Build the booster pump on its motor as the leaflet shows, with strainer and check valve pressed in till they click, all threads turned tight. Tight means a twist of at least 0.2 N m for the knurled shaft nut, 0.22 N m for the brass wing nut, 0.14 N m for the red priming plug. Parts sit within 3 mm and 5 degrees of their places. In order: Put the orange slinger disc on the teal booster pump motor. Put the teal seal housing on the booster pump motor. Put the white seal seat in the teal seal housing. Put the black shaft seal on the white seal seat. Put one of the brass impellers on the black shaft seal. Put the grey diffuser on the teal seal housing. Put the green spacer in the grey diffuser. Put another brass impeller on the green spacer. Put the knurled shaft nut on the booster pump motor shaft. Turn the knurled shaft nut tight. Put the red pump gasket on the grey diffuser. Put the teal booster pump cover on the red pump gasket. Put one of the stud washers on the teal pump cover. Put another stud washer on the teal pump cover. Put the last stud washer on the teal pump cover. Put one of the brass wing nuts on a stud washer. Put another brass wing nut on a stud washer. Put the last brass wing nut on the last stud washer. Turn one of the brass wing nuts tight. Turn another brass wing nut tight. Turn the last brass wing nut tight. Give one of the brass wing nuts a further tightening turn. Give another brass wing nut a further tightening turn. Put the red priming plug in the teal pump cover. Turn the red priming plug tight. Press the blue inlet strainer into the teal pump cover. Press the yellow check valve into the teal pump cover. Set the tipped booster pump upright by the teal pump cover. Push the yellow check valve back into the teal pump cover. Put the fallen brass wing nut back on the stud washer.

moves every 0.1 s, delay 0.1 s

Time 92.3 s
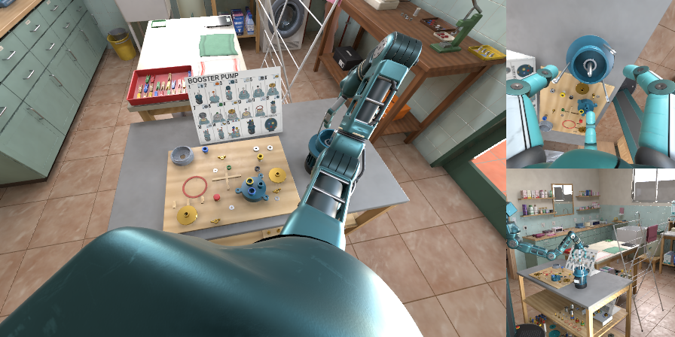C557 R571611367500600500498500400110t500437652i555532653m445532653e545597308 E534557

hold
R492499504500499500500t500507500i496498500m504498500
R483499509500497500500t500512500i491495500m509495500
R473499513500495500500t500512500i490494500m510494500
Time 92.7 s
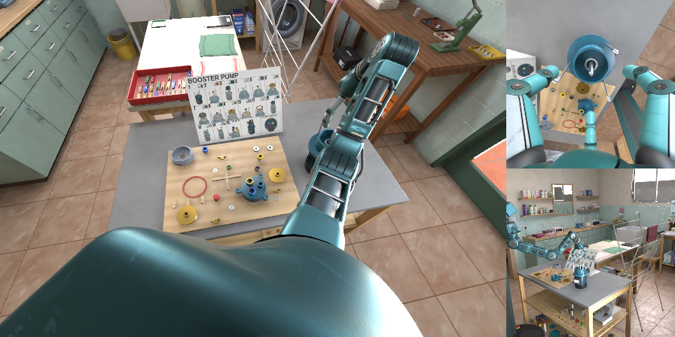C557 R568611369500600500499500400105t500440652i553531653m447531653e544597308 E534557

R467499516500495500500i490494500m510494500
R462500518500494500500t500504500i490494500m510494500
R461501520501493500500t500503500i490494500m510494500
R460500520501493500500t500506500i490494500m510494500
